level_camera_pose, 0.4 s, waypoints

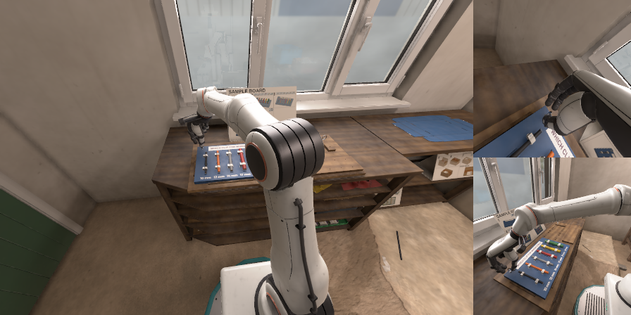R -193 488 660, 2 100 0, -60 1 80, 23, tips 21 44 177, 34 88 178, 9 89 178, -14 57 94, -30 55 85. Base. Head -7 42. Camera 578, 0 67 74, 100 0 0
R452622415502600500440501580023t500500500i500500500m500500500r500500500l500500500 B500500500 E500500

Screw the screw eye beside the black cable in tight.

R453622414501600500410501543023
